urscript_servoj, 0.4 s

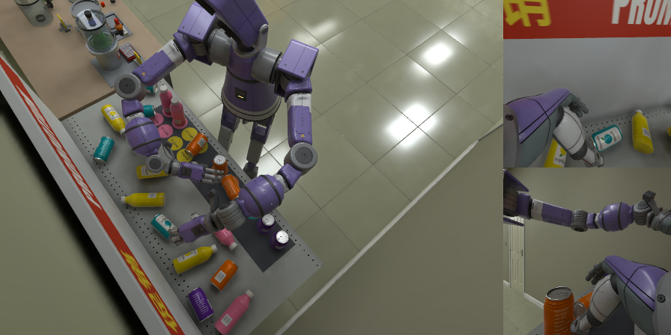R joints 84 32 -106 80 -11 55 106, 361 34 101, -56 49 -67, 19 86 47, 78, tips 15 0 125, 21 93 126, 4 94 126, -13 94 121. L joints 90 31 -82 62 111 -45 4, 614 57 181, -16 -51 -84, -92 39 -6, 77, tips 15 0 125, 21 -93 126, 4 -93 125, -12 -93 122. Torso joints 530. Base. Camera 785 315 1214, -41 -12 -90, -42 91 7
servoj([1.4739, 0.5633, -1.8422, 1.4035, -0.1862, 0.9599, 1.8434]) # right
rq_move(48) # right
set_thumb([0.015, 0.000, 0.125]) # right
set_index([0.021, 0.093, 0.126]) # right
set_middle([0.004, 0.094, 0.126]) # right
set_ring([-0.013, 0.094, 0.121]) # right
servoj([1.5770, 0.5435, -1.4353, 1.0784, 1.9353, -0.7895, 0.0784]) # left
rq_move(50) # left
set_thumb([0.015, 0.000, 0.125]) # left
set_index([0.021, -0.093, 0.126]) # left
set_middle([0.004, -0.093, 0.125]) # left
set_ring([-0.012, -0.093, 0.122]) # left
set_torso([0.530])
set_base([0.000, 0.000, 0.0000])

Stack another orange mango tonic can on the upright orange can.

servoj([1.5243, 0.4649, -1.8360, 1.3324, -0.2565, 1.0496, 1.6698]) # right
set_middle([0.004, 0.093, 0.126]) # right
set_ring([-0.013, 0.093, 0.121]) # right
servoj([1.5775, 0.5444, -1.4348, 1.0792, 1.9356, -0.7897, 0.0783]) # left
rq_move(48) # left
set_thumb([0.015, -0.001, 0.124]) # left
set_index([0.021, -0.092, 0.125]) # left
set_ring([-0.012, -0.094, 0.122]) # left
